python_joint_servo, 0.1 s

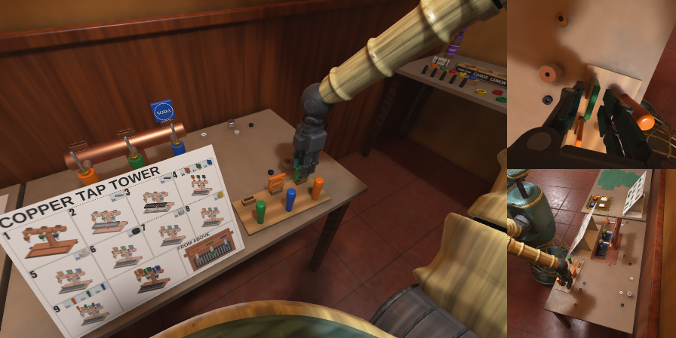R joints 159 37 -3 126 -55 -41 -65, 562 -403 809, 1 1 -100, -100 -5 -1, 33. Torso joints 469. Base. Camera 126 -34 1321, 66 -29 -69, -40 -92 0
arm.servo_j([2.767, 0.645, -0.054, 2.190, -0.959, -0.708, -1.130])
arm.gripper.move(0.033)
torso.move(0.469)
base.move(0.000, 0.000, 0.000)

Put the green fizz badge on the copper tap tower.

arm.servo_j([2.745, 0.643, -0.056, 2.191, -0.973, -0.688, -1.120])
